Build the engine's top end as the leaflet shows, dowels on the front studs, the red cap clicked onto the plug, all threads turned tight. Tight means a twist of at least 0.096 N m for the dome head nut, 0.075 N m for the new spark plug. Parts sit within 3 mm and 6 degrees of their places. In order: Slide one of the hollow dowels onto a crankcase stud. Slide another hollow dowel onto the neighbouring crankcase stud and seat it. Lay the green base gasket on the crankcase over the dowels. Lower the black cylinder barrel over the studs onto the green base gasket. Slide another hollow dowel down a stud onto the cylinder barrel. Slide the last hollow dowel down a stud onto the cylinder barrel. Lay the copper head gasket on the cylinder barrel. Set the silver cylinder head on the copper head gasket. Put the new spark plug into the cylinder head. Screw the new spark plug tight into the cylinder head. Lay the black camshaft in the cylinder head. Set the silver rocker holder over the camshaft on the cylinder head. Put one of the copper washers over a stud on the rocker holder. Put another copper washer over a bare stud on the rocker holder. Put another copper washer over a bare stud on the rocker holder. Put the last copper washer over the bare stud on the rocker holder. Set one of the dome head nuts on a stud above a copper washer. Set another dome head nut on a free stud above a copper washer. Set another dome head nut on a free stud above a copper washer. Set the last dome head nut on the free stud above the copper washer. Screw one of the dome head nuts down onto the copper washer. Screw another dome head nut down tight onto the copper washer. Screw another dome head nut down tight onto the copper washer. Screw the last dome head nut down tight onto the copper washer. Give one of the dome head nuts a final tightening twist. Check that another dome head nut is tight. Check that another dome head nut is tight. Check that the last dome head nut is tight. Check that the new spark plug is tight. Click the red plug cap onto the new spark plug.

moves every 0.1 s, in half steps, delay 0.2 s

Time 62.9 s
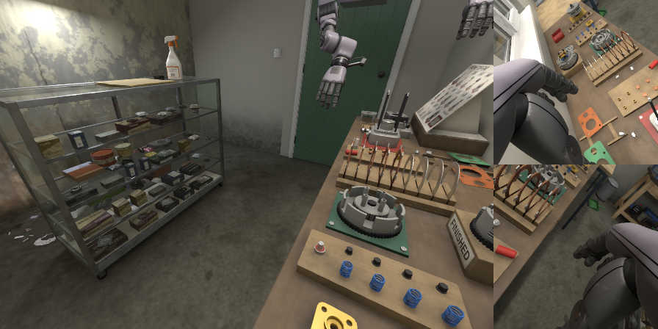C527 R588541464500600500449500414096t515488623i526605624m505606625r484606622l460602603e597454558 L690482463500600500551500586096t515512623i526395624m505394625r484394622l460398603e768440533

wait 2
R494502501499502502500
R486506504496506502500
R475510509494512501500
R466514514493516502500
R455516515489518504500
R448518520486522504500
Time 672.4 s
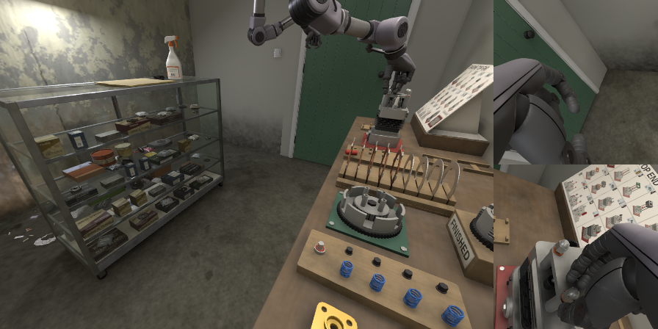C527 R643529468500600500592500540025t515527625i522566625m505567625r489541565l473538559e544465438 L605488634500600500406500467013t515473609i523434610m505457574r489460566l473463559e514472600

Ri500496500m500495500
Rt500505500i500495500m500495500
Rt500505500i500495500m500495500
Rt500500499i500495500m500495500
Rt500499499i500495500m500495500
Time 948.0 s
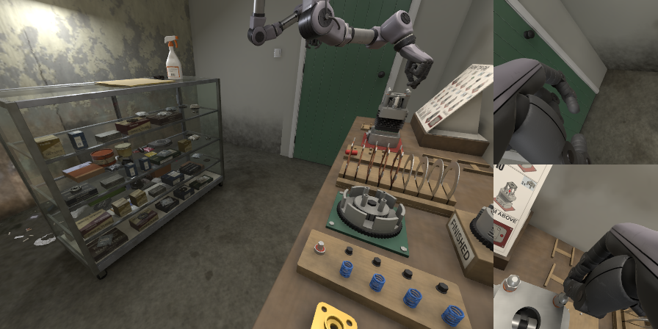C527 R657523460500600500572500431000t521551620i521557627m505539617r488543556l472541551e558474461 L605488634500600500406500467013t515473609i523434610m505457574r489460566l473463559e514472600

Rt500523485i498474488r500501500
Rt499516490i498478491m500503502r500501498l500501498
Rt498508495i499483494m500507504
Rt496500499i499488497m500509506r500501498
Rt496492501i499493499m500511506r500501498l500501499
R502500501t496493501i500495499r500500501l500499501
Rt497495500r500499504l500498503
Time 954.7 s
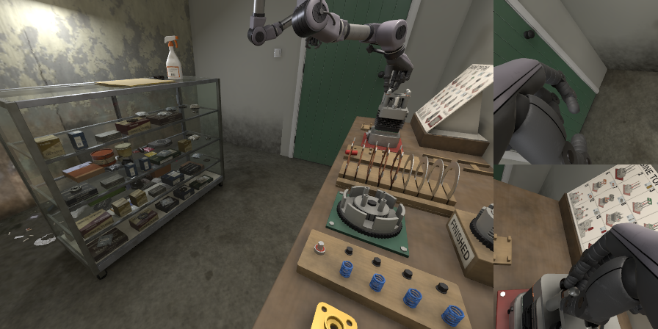C527 R651529482500600500591500541010t515533625i521558626m505559625r489540566l473538559e551472455 L605488634500600500406500467013t515473609i523434610m505457574r489460566l473463559e514472600

Rt504534485i499485493m500488492
Rt504529488i499487495m500488494r500500497
Rt504531485i499485493m500486492r500500497l500500498
Rt505535482i499483492m500484491l500500498
Rt506538479i498481491m500483490r500500497l500500498
Rl500501498
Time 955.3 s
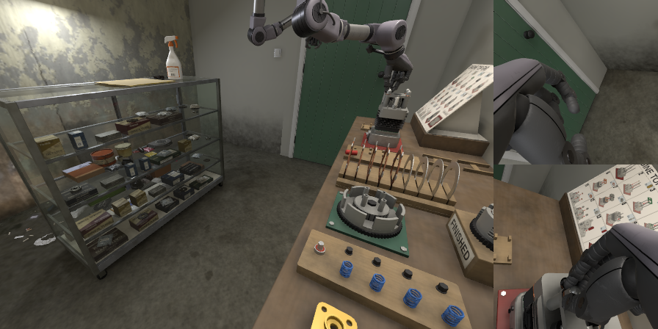C527 R651529482500600500591500541005t515537624i521557625m505558625r489540562l473538556e551472455 L605488634500600500406500467013t515473609i523434610m505457574r489460566l473463559e514472600

R504498502500508500500r500501497l500501498
R504498502500514500500t506537480m500482490l500501498
R504498502500518500500
R504498500501518498500r500501498l500501498
R504498500501520498500
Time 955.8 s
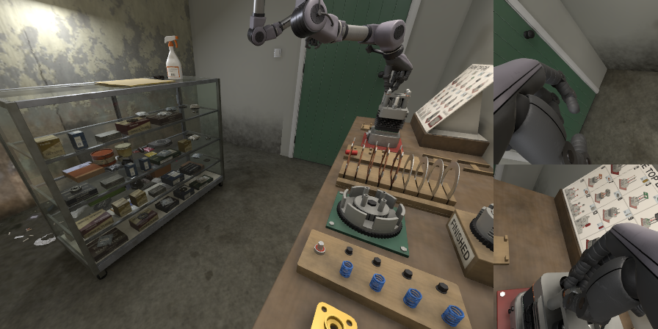C527 R651529482499600500594501533004t514538624i521556625m505558625r488541558l473539552e550473457 L605488634500600500406500467013t515473609i523434610m505457574r489460566l473463559e514472600

R504498500500518500500
R504498500500510500500
Rt510537480i499483492r500501500l500501500
hold
hold
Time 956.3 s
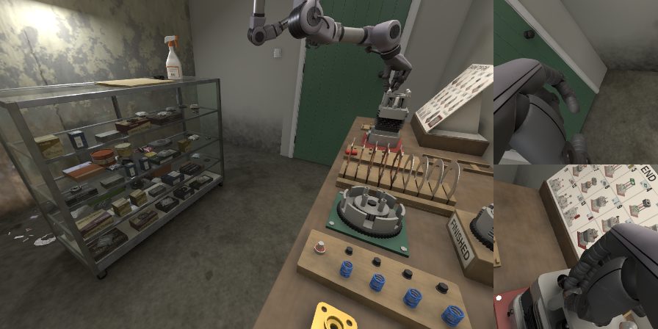C527 R651529482500600500597500522004t512537624i521555624m505558625r488542556l472540551e548473460 L605488634500600500406500467013t515473609i523434610m505457574r489460566l473463559e514472600

R504498500498506499500
R504500500498512499500
R505500498500514500500
R503498497500512500500
R503498497500508500500t511538479
hold
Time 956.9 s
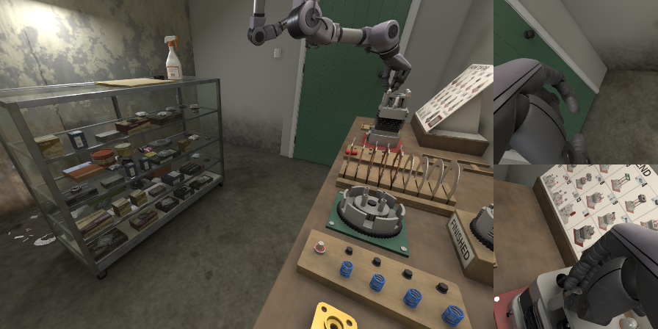C527 R651529482499600500599501515004t512537624i521555624m505558625r488543556l472541551e548474463 L605488634500600500406500467013t515473609i523434610m505457574r489460566l473463559e514472600

hold
Rt509530486i499487495m500485492
Rt503511497i500496499m500495498
Rt500499500i500501500m500501500
hold
R503500497i500502500
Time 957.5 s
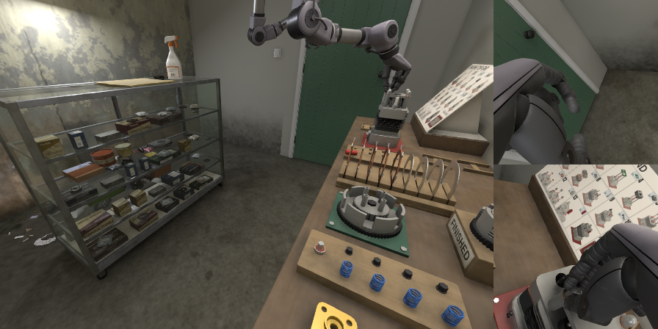C527 R651529482499600500599501513005t512537624i521555625m505559625r488543556l472541551e548474463 L605488634500600500406500467013t515473609i523434610m505457574r489460566l473463559e514472600

Rt501500500m500501500
Rt501499499i500502499m500503500
Rt501494499i501507499m500507500r500499503l500499502
Rt503493499i501509500r500498506l501498505
Rt503495500m500503500r500497507l501497505
